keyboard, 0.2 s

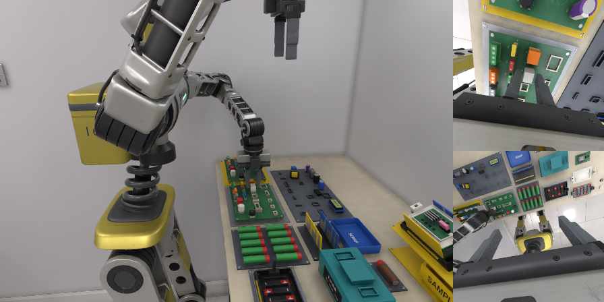R 124 26 661, 0 100 0, 3 0 -100, 110. L 82 479 933, 0 100 0, 100 0 8, 27. Base. Camera 523, -1 35 94, 100 3 0

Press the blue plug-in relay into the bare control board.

L> d11 r15 w10
